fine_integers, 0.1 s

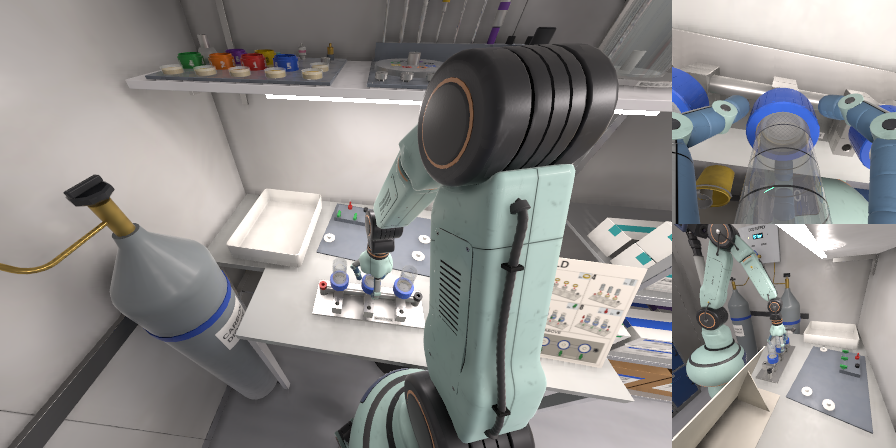R 319 -111 109, 0 0 -100, -83 -56 0, 66, tips 0 -41 146, 35 20 147, -35 20 147. Base. Camera 41 170 724, 63 -35 -69, -48 -87 0
31886,-11132,10895,27700,-14767,30,6550,0,-4080,14644,3529,2021,14671,-3544,2018,14676,0,0,0

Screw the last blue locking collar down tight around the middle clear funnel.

31875,-11141,10896,30293,-8271,43,6583,0,-4078,14650,3586,2083,14653,-3528,2015,14686,10,-5,0
